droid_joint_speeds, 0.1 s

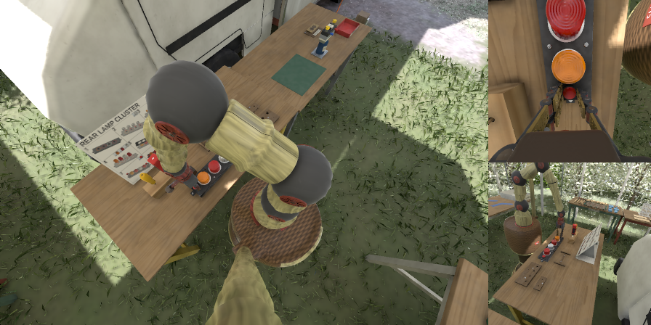R joints -33 3 45 112 0 20 110, 353 213 49, -1 0 -100, -97 -23 1, 30. Torso joints 269. Base. Camera 22 159 896, 31 -24 -92, -60 -80 0

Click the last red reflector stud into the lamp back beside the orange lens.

[0.00, 0.00, 0.00, 0.00, 0.00, 0.00, 0.00, 0.68, 0.000, 0.000, 0.000, 0.00]
